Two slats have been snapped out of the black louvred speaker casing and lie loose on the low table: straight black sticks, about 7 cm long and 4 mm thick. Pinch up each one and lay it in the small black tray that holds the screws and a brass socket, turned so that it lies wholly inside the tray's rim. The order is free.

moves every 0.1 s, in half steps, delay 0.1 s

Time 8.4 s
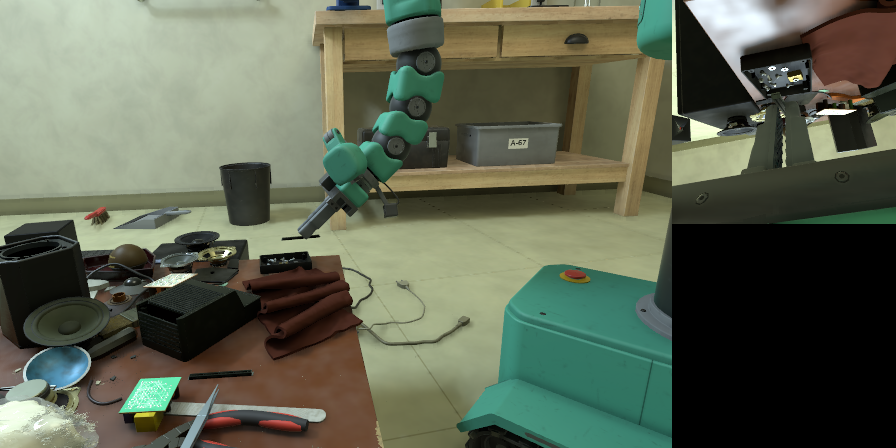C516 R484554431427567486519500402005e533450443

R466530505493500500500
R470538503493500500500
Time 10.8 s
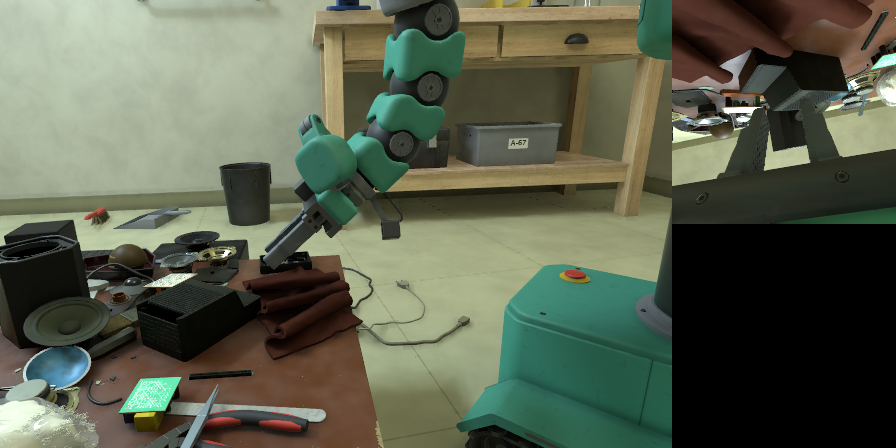C516 R477548376425566491511499401030e520445372

R493530394
R491538405502502501500
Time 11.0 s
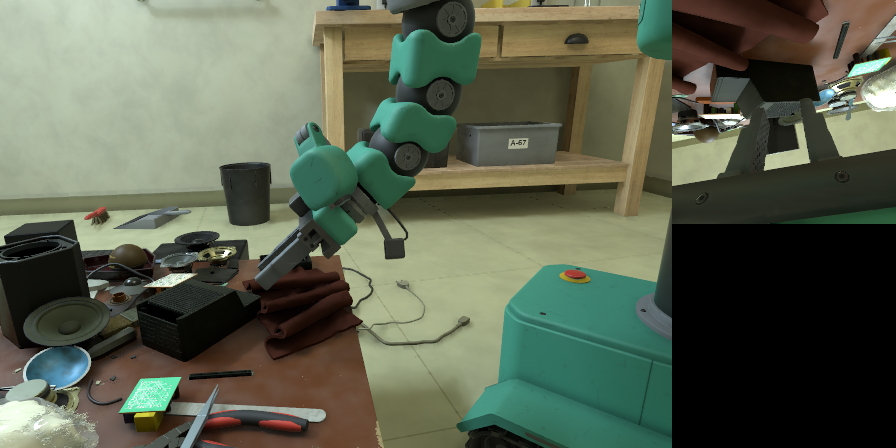C516 R477550364425566493509499400030e521448359

R492538426502502501500
R494530449
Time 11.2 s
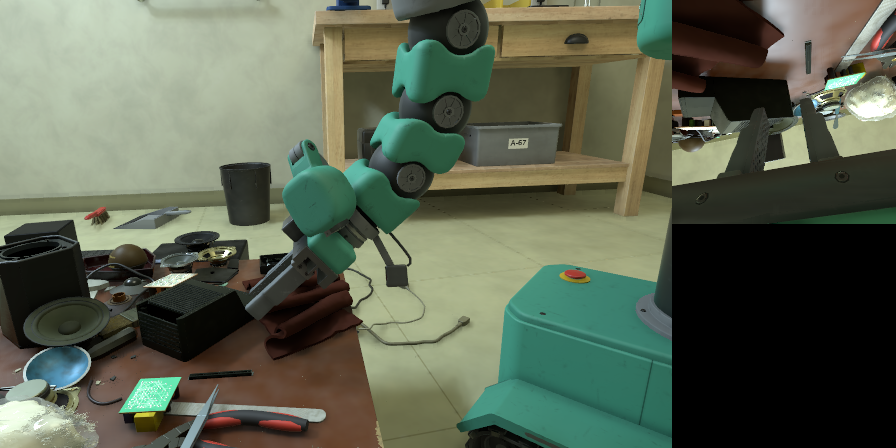C516 R476554356425566493508500400030e522451355

R494516475
hold
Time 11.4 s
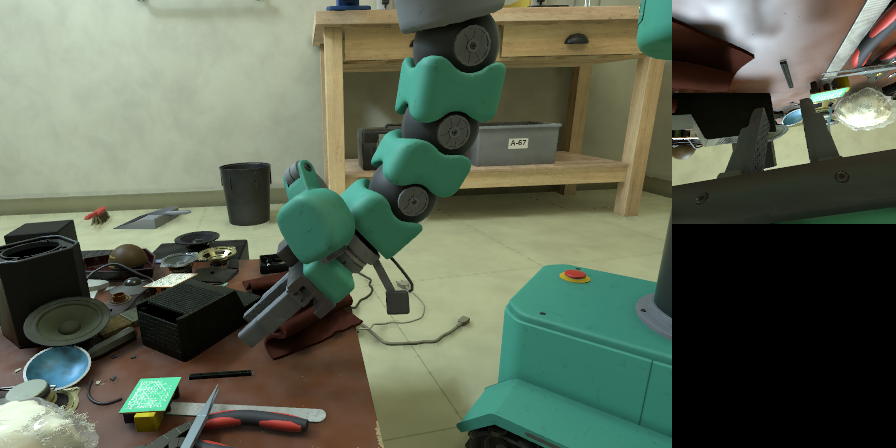C516 R475558350425565494508500400030e523455349

R502498501
hold
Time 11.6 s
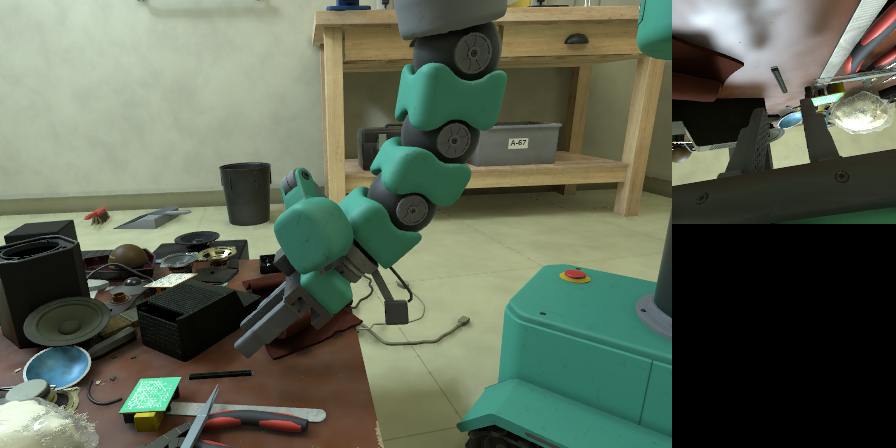C516 R475558349425565494508500400030e523455349

R500500500
R488508500
